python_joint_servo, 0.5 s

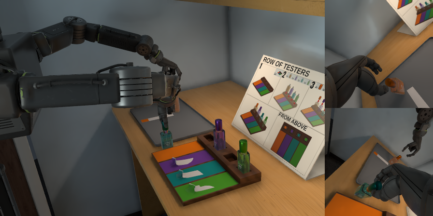R joints 85 6 -107 75 105 -37 -27, 497 135 105, 2 -1 -100, 5 100 -1, 17, tips 13 23 104, 21 53 105, 5 52 105, -8 36 47, -18 35 43. L joints 102 65 -122 82 78 -36 32, 596 441 151, 0 0 -100, -100 -10 0, 39, tips 13 -14 104, 20 -65 105, 5 -66 106, -8 -33 56, -18 -33 50. Torso joints 752. Base. Camera 344 -901 604, 13 91 -39, 97 -19 -12
right.servo_j([1.481, 0.098, -1.871, 1.305, 1.833, -0.642, -0.477])
right.gripper.move(0.017)
right.move_thumb(0.013, 0.023, 0.104)
right.move_index(0.021, 0.053, 0.105)
right.move_middle(0.005, 0.052, 0.105)
right.move_ring(-0.008, 0.036, 0.047)
right.move_little(-0.018, 0.035, 0.043)
left.servo_j([1.779, 1.137, -2.137, 1.427, 1.364, -0.623, 0.564])
left.gripper.move(0.039)
left.move_thumb(0.013, -0.014, 0.104)
left.move_index(0.020, -0.065, 0.105)
left.move_middle(0.005, -0.066, 0.106)
left.move_ring(-0.008, -0.033, 0.056)
left.move_little(-0.018, -0.033, 0.050)
torso.move(0.752)
base.move(0.000, 0.000, 0.000)

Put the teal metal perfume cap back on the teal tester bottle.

right.servo_j([1.448, 0.089, -1.872, 1.278, 1.823, -0.632, -0.497])
right.gripper.move(0.001)
right.move_thumb(0.013, 0.033, 0.101)
right.move_index(0.020, 0.048, 0.103)
right.move_middle(0.005, 0.046, 0.103)
left.servo_j([1.778, 1.135, -2.137, 1.424, 1.367, -0.622, 0.561])
left.move_thumb(0.012, -0.013, 0.105)
left.move_middle(0.005, -0.066, 0.105)
